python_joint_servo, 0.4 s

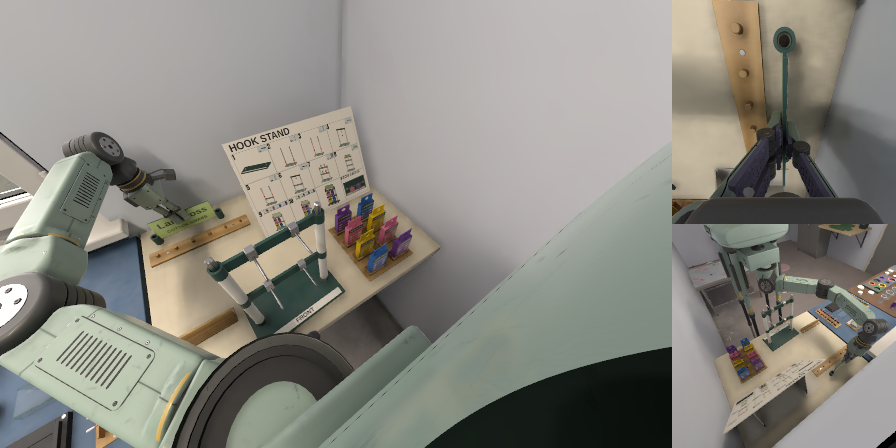R joints -45 90 85 62 81 91 71, 861 102 76, 0 -21 -98, 100 1 0, 3. Torso joints 617. Base. Camera 220 -42 591, 53 -35 -77, -56 -83 0
arm.servo_j([-0.778, 1.576, 1.487, 1.084, 1.408, 1.580, 1.246])
arm.gripper.move(0.003)
torso.move(0.617)
base.move(0.000, 0.000, 0.000)

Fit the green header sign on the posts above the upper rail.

arm.servo_j([-0.891, 1.646, 1.425, 1.331, 1.340, 1.632, 1.081])
arm.gripper.move(0.000)
